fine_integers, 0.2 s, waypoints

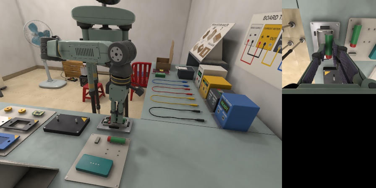R 728 35 910, -3 -8 -100, 95 -32 0, 17. Base. Camera 1161 16 1241, -86 21 -47, 21 98 5
72758,3472,90988,25115,17950,-1106,1723,0,0,0

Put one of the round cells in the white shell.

72758,3472,90688,25121,17941,-1106,978,0,-1,-1
